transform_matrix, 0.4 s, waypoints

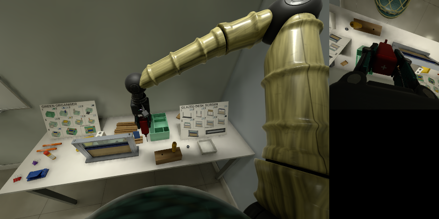R 537 43 381, -1 0 -100, -2 100 0, 42. Base. Camera 133 -12 825, 74 -10 -66, -14 -99 0
matrix: -1.000 -0.017 -0.007 0.537 -0.017 1.000 -0.004 0.043 0.007 -0.004 -1.000 0.381; gripper: 0.042
base: 0.000 0.000 0.000

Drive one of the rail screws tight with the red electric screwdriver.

matrix: -1.000 -0.013 -0.005 0.568 -0.013 1.000 0.002 0.118 0.005 0.002 -1.000 0.445; gripper: 0.032
